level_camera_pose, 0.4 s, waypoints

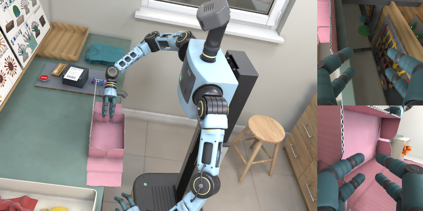R -65 1069 1145, 5 51 -86, 16 -85 -50, 16, tips 19 -16 131, 19 16 131, -19 16 131, -19 -16 131. L 50 1215 748, -56 30 77, 18 95 -25, 50, tips 18 33 131, 19 -33 131, -19 -33 131, -19 33 131. Base. Camera 1960, 11 64 76, 98 -18 0
R484767536505551414516415450016t500500500i500500500m500500500r500500500 L512804437444530577518595475050t500500500i500500500m500500500r500500500 B500500500

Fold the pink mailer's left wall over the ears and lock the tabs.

R484770536506550414515414451018t500498501r500474502 L502801447442528577517596478049
